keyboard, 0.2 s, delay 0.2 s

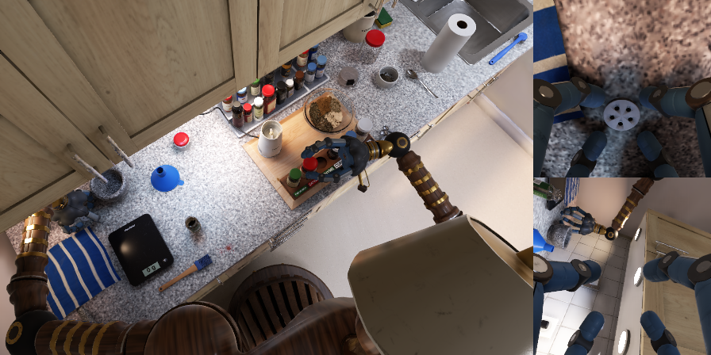R 170 1003 401, -97 0 -25, -10 -91 40, 67, tips 0 -43 179, 43 0 179, 0 43 179, -43 0 179. L -635 1315 312, 0 100 0, -95 0 33, 56, tips 0 38 179, 38 1 179, 0 -38 179, -38 0 179. Base. Camera 1333, 3 94 34, 100 -3 0

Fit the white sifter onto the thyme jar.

L> x15 thumb 0 -3 0 index -3 0 0 middle 0 3 0 ring 3 0 0
